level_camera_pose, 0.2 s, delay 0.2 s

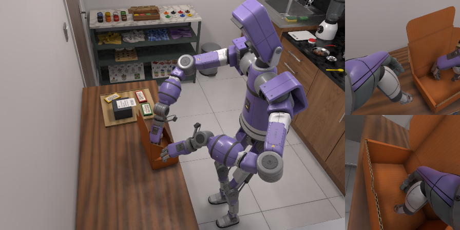R -59 1171 1009, 3 100 5, -39 6 -92, 42, tips 15 19 125, 21 77 126, 4 75 126, -13 75 121. L 21 1029 843, -16 94 31, 96 8 25, 60, tips 15 -9 125, 21 -84 125, 4 -84 125, -13 -85 121. Base. Camera 2030, 2 67 74, 100 -2 0
R485793502503600505461506408042t500500500i500500500m500500500r500500500 L505757461484594531596508525060t500500500i500500500m500500500r500500500 B500500500

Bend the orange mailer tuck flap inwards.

R486796503504600508461509408043i500501500m500502500 L503745464486596523597509522036t500489500i500513500m500513500r500513500
